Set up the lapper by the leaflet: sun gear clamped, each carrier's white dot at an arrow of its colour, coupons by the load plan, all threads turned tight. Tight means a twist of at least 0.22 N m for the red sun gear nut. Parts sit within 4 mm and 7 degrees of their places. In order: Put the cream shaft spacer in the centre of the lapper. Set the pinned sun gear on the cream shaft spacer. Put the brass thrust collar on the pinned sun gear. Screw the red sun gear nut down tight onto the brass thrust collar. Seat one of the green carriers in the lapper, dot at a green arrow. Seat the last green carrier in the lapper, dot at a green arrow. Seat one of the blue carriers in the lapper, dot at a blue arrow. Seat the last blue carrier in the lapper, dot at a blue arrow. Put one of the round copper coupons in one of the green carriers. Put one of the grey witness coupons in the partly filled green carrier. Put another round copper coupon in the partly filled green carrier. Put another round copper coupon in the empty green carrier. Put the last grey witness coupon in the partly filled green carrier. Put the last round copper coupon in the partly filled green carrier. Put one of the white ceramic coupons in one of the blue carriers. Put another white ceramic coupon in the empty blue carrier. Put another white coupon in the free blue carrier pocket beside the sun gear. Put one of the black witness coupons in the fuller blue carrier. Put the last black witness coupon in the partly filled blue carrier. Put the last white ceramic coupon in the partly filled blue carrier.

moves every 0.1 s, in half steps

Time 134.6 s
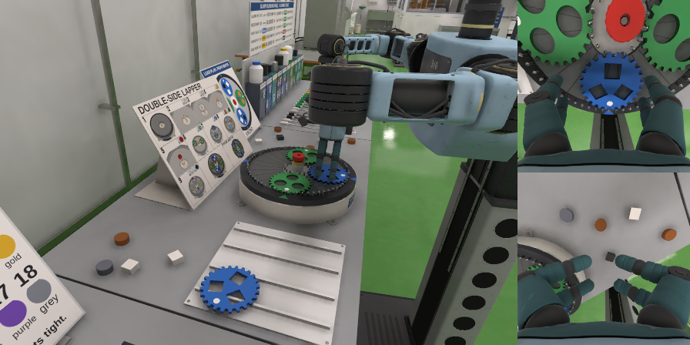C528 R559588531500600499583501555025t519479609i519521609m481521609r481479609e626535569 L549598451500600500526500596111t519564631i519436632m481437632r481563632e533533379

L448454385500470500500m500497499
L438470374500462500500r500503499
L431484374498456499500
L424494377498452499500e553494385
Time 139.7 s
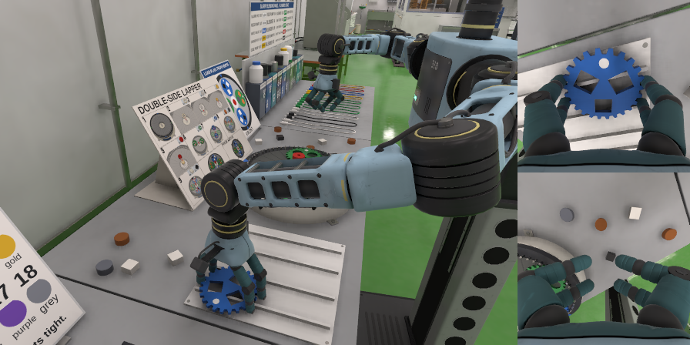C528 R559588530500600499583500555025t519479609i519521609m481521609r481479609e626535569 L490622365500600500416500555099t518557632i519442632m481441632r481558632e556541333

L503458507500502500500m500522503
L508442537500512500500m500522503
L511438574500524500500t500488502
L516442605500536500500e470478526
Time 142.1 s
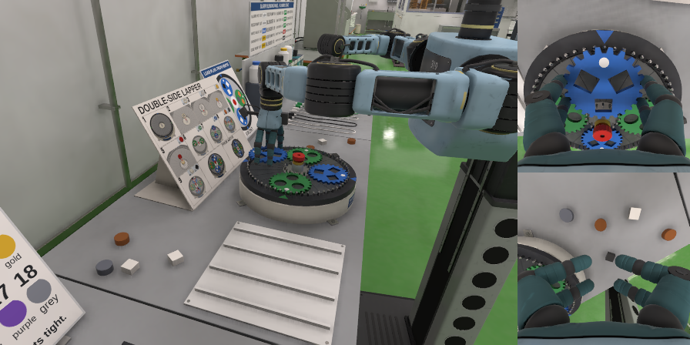C528 R559588530500600499583500555025t519479609i519521609m481521609r481479609e626536569 L511601470500600500530500595098t519557632i519443633m481442632r481558632e534536398

hold
hold
Li500519503
hold
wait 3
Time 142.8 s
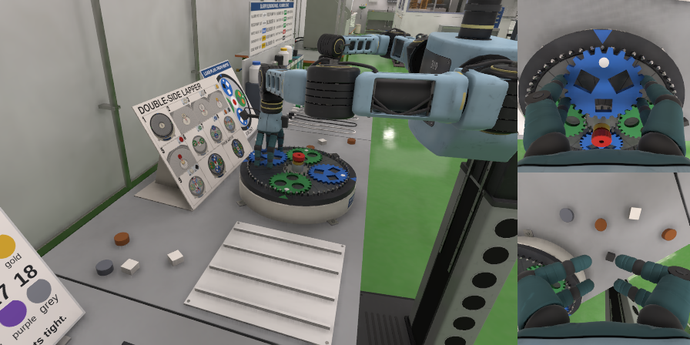C528 R559588530500600499583500555025t519479609i519521609m481521609r481479609e626535569 L511602471500600500531500595098t519557632i519443633m481442632r481558632e535537398

L501498494
hold
hold
hold
hold
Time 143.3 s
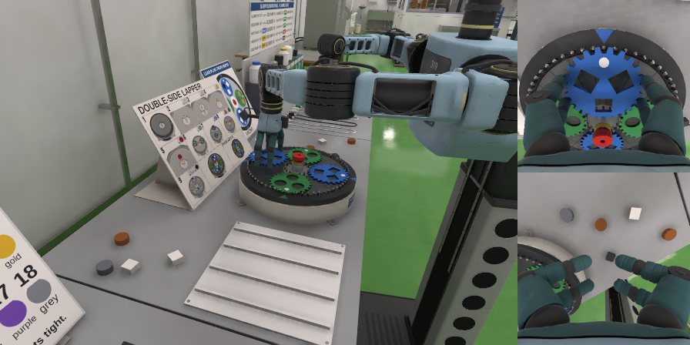C528 R559588530500600499583500555025t519479609i519521609m481521609r481479609e626535569 L511602470500600500531500595098t519557632i519443633m481442632r481558632e534537398

hold
L501500498
L502502497
L504506498
L504510498
L501512498
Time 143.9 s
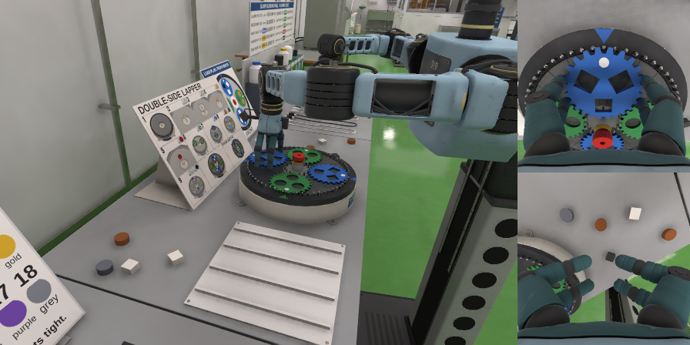C528 R559588530500600499583500555025t519479609i519521609m481521609r481479609e626535569 L511603470500600500531500595098t519557632i519443633m481442632r481558632e534537398

L501514498
L501514498
L502512497
hold
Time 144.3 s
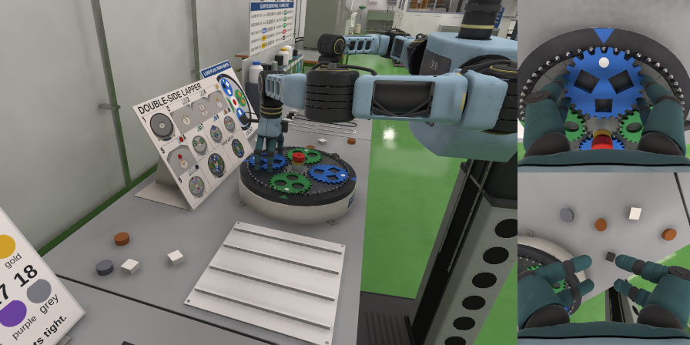C528 R559588530500600499583500555025t519479609i519521609m481521609r481479609e626535569 L511606470500600500531500595098t519557632i519443633m481442632r481558632e535539398

hold
hold
L501500498t500491502i500514502m500517503r500483503
R504500500502502501500 L501498498t500497501i500505501m500506501r500494501
R515510514502510501500 L501490498t500501500i500499500m500499500r500501500
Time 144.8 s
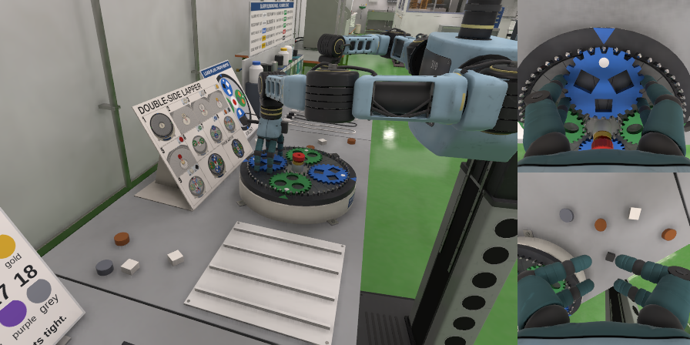C528 R559588530500600499583500555025t519479609i519521609m481521609r481479609e626535569 L511606470500600500531500595100t519558632i519442632m481441632r481559632e535539398

R531524530503520499500 L502480497t500503500i500497500m500497500r500503500
R550538549501532498500 L502470492m500497500r500503500
R563550561500542500500 L505462484500498500500t500499500i500501500m500503501r500497501
R573554569500546500500 L506460471500496500500t500493501i500511502m500513502r500488502
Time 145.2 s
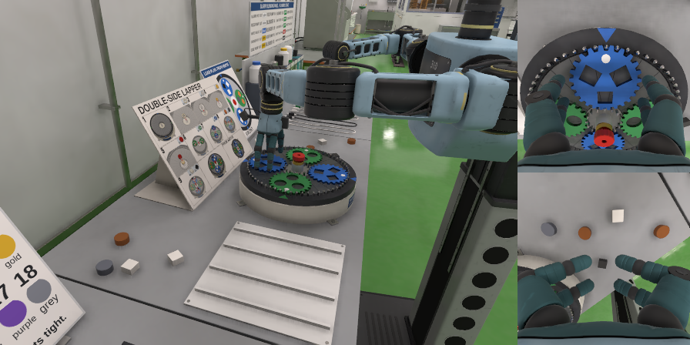C528 R567595539500600500592500539025t519479609i519521609m481521609r481479609e636533568 L511602469500600500530500595103t519559632i519440632m481440632r481560632e534537397

R576556571502550501500 L505462456500494500500t500487502i500519503m500521503r500479503
R581556567502550501500 L503466441500494500500t500494499i500505499m500506499r500494499
R586556563502550501500 L501472433500494500500t500493498i500503497m500505497r500496497
R593554556501550498500 L501474428t500495498i500501497m500503497r500498497
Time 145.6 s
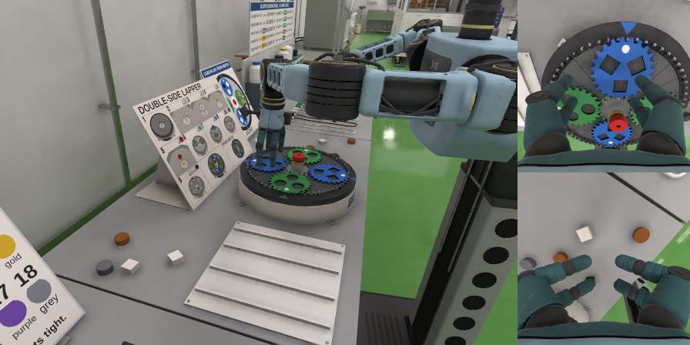C528 R580604550500600500599500511026t519479609i519521609m481521609r481479609e650526562 L511596460499600501527500596082t519549632i519450632m481452632r481548632e533534388

R596554551501548498500 L501478428500496500500t500491493i500506498m500508493r500493494
R595554541501546498500 L502482427t500488487i500510491m500512486r500489487
R588554532502542501500 L503484425498496499500t500484482i500512486m500516482r500483482
R563554519502528501500e522490483 L503486425t500487486i500516483m500513485r500486485
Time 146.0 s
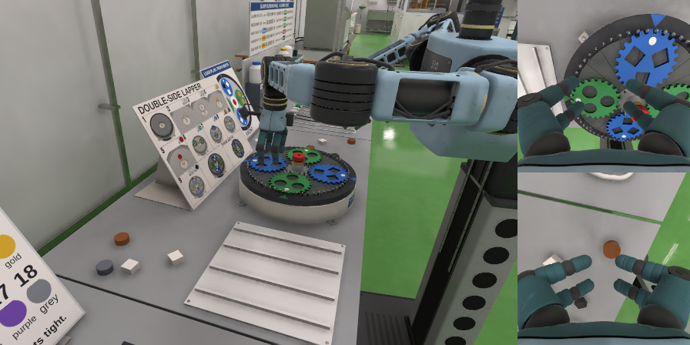C528 R594614557500600500599500486026t519479609i519521609m481521609r481479609e660520556 L512593448499600501525500597054t518532617i519462623m481467618r481534619e534532376

R536550510502516501500 L506488424t500490490i500513486m500510489r500489489
R515536502 L508490425t500491495i500510490m500509494r500491493
L510492425t500497497i500508493m500507496r500493495
L510492425499502497500t500497499i500507496m500502498r500498498
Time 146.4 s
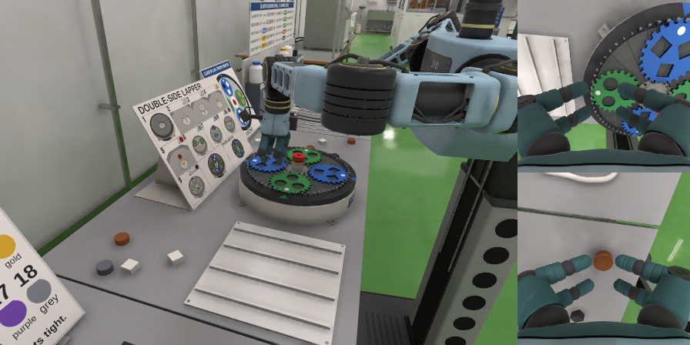C528 R597620558500600500598500481026t519479609i519521609m481521609r481479609e660520556 L513592436499600500525500597032t519523609i519475610m481477610r481523610e536531365

L511492423t500498499i500502498m500502499r500497499
L512492426t500499500i500501499r500499500e526492437
L512494426500502500500t500497499i500504498m500505498r500495498
L512494426t500499500i500501500m500501500r500499500
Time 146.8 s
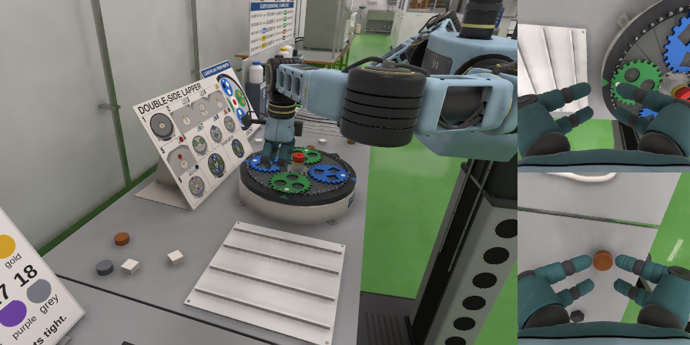C528 R597620558500600500598500481026t519479609i519521609m481521609r481479609e660520556 L515591424499600501526499597026t519521609i519479608m481480608r481521609e540530354

L513496424t500498499i500504499m500503499r500496499
L513494424498502499500t500500501i500500501m500499501r500501501
L512494426
L512494426498502499500
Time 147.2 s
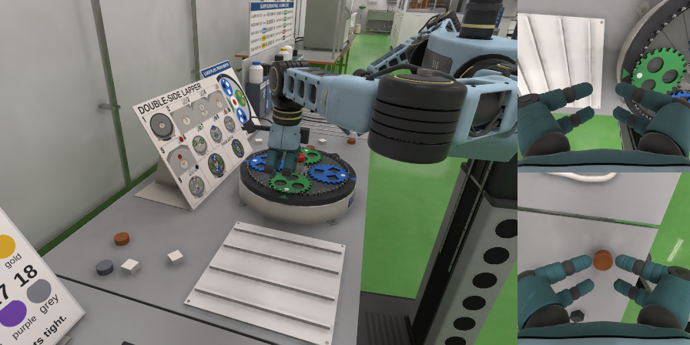C528 R597620558500600500598500481026t519479609i519521609m481521609r481479609e660520556 L516590412499600501527500596025t519521609i519480609m481480609r481520609e547530343

L512494426498502499500r500501500
L512494426
L512494426500502500500
L512494426500504500500
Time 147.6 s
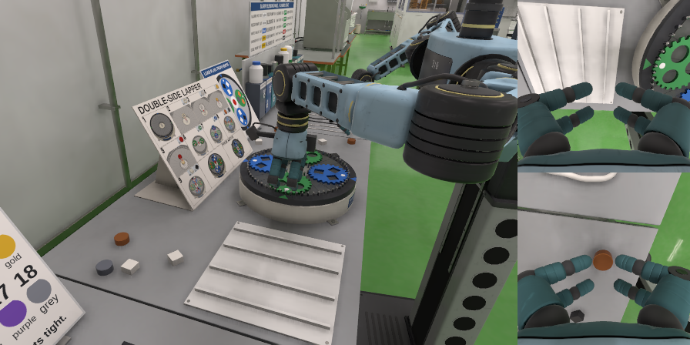C528 R597620558500600500598500481026t519479609i519521609m481521609r481479609e660520556 L518589400499600501528500596025t519521610i519479609m481479609r481521609e555531334

L514494427
L514494427
L513494428498502499500
L511496434
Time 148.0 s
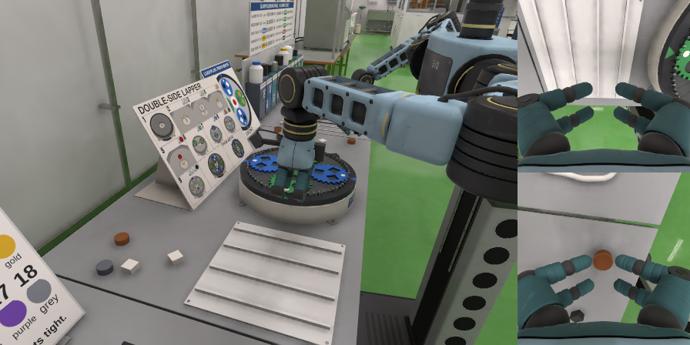C528 R597620558500600500598500481026t519479609i519521609m481521609r481479609e660520556 L520588389499600501530500595025t519521610i519479609m481479609r481521609e564532327

L511496443
L510496452500502500500
L508496460
L507498474
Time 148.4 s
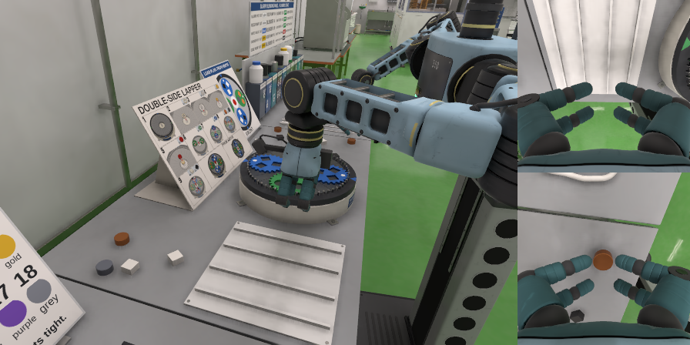C528 R597620558500600500598500481026t519479609i519521609m481521609r481479609e660520556 L521588382499600501530499595025t519521610i519479609m481479609r481521609e571533323

L505498484
hold
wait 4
L502500501
hold
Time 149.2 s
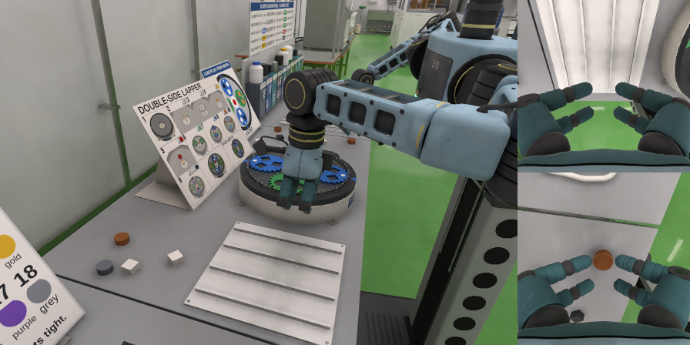C528 R597619558500600500598500481026t519479609i519521609m481521609r481479609e660520556 L521587380500600501531500595025t519521610i519479609m481479609r481521609e572533322

hold
hold
R499518497
R498534496
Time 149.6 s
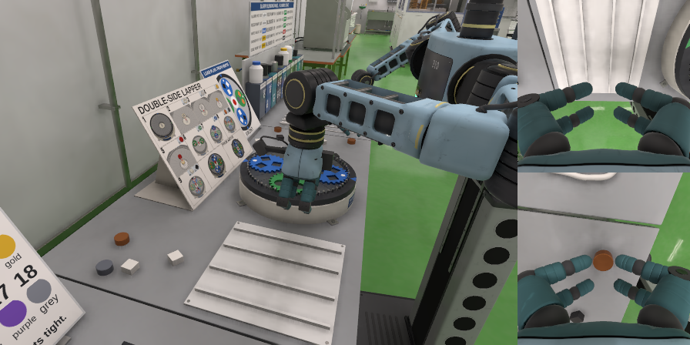C528 R597621558500600500598500481026t519479609i519521609m481521609r481479609e660521556 L521588380500600501531500595025t519521610i519479609m481479609r481521609e572533322

R499542497
R499538497t500501500i500499500r500501500
R501528498500500500500t500503498i500496498m500497498r500503498
R501520498t500501500i500499500m500499500r500501500
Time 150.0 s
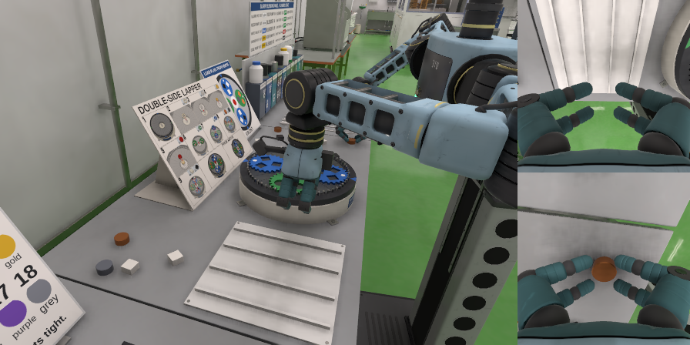C528 R597627557500600500598500481022t519481609i519519609m481520608r481481608e656523559 L521588380500600501531500595025t519521610i519479609m481479609r481521609e572533322

Rt500502499i500497499m500497499r500503499
Rt500500501i500500501m500500501r500500501
hold
Rt500505501i500495501m500496501r500504501
Rt500505500i500495500r500505500
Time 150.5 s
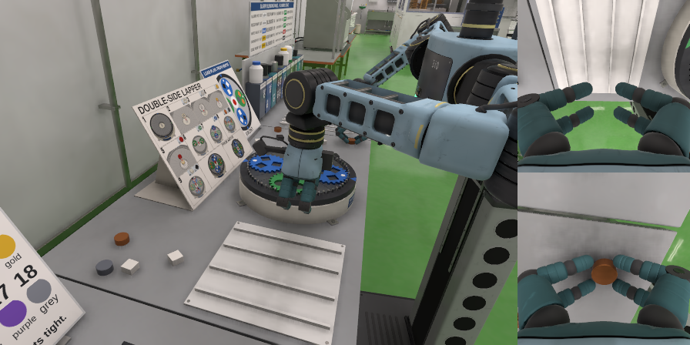C528 R597628557500600500598500481020t519482609i519518609m481519609r481482609e655523560 L521588380500600501531500595025t519521610i519479609m481479609r481521609e572533322

Rt500505500i500495500m500495500r500505500
Rt500505500i500495500m500495500r500505500
Rt500505500i500497500m500495500r500505500
Rt500502498i500496497m500497498r500503498
